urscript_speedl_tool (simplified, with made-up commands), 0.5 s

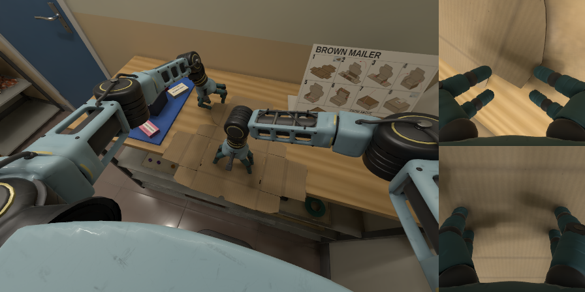R 52 551 283, 0 100 0, -96 0 30, 112, tips 19 -67 131, 19 65 131, -19 65 131, -19 -67 131. L -11 534 573, 43 90 6, -89 44 -12, 49, tips 19 33 116, 19 -32 116, -19 -32 116, -19 32 115. Base. Head 17 57. Camera 1425, 0 84 54, 100 0 0

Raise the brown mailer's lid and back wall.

right: speedl(in_tool([0.000, 0.000, 0.001, 0.00, 0.00, 0.00]), a=5)
right: rq_move(25)
right: set_thumb([-0.001, 0.004, 0.000])
right: set_index([0.000, 0.002, -0.001])
right: set_middle([0.000, 0.000, 0.000])
right: set_ring([0.000, 0.000, 0.000])
left: speedl(in_tool([0.013, -0.044, -0.022, 0.00, 0.00, 0.00]), a=5)
left: rq_move(149)
left: set_thumb([0.000, -0.005, -0.001])
left: set_index([0.000, 0.000, 0.000])
left: set_middle([0.000, 0.000, 0.000])
left: set_ring([0.000, 0.000, 0.000])
set_base([0.000, 0.000, 0.000])
set_head([0.00, 0.00])
